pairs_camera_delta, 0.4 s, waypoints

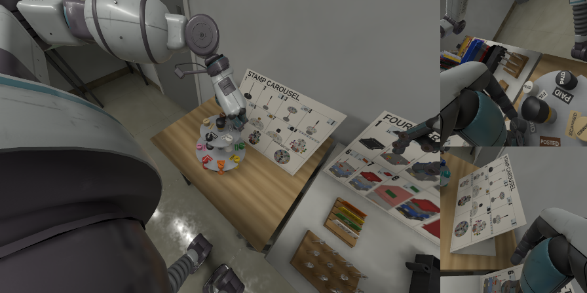R 454 26 348, 11 51 85, -28 -81 52, 16, tips 21 33 153, 23 83 154, 9 55 93. L 58 -81 501, 30 42 86, -43 -74 51, 9, tips 21 -38 153, 23 -79 155, 9 -55 79. Base. Head 44 57. Camera 620, 0 -54 -84

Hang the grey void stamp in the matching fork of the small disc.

R: thumb thumb_x=+0 thumb_y=+0 thumb_z=+0 index index_x=+0 index_y=+0 index_z=+0 middle middle_x=+0 middle_y=+0 middle_z=-1 | L: position x=+0 y=+0 z=+0 grip=+6 thumb thumb_x=+0 thumb_y=+4 thumb_z=+0 index index_x=-1 index_y=-4 index_z=+0 middle middle_x=+0 middle_y=+0 middle_z=+4 | base forward=+0 left=+0 turn_left=+0.0 | head pan=-0.1 tilt=-0.1
